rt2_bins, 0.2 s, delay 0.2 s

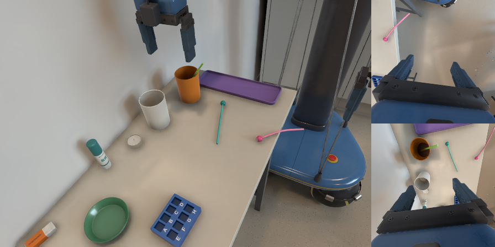R 542 -308 1020, 0 0 -100, 0 100 0, 94. L 533 114 958, 0 0 -100, 0 100 0, 94. Camera 927 8 1294, -54 -44 -72, -51 85 -14

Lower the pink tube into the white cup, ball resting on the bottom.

0 121 136 126 126 125 124 109 128 128 128 128 128 128 0
